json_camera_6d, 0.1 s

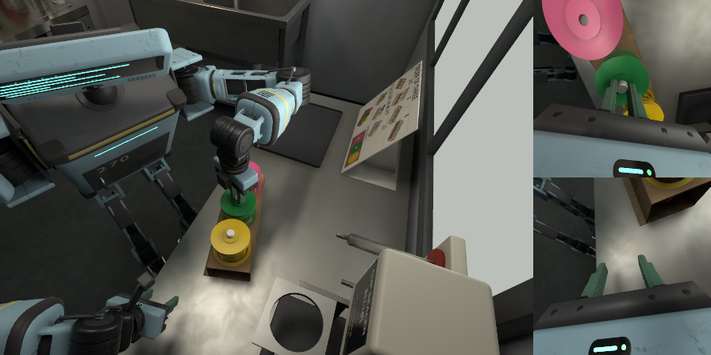R -244 280 640, 12 10 99, 97 20 -13, 55. L -76 50 736, -2 65 76, 69 56 -46, 19. Base. Camera 751, 3 -64 -77
{"right": {"position": [-0.244, 0.280, 0.640], "rotation": [0.214, -0.974, 0.070, 0.970, 0.203, -0.133], "gripper": 0.055}, "left": {"position": [-0.076, 0.050, 0.736], "rotation": [0.727, -0.512, 0.457, 0.686, 0.563, -0.460], "gripper": 0.019}, "base": [0.000, 0.000, 0.000]}

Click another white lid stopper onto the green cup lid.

{"right": {"position": [-0.243, 0.281, 0.640], "rotation": [0.214, -0.974, 0.069, 0.970, 0.204, -0.132], "gripper": 0.055}, "left": {"position": [-0.076, 0.054, 0.743], "rotation": [0.727, -0.516, 0.453, 0.686, 0.568, -0.455], "gripper": 0.034}, "base": [0.000, 0.000, 0.000]}
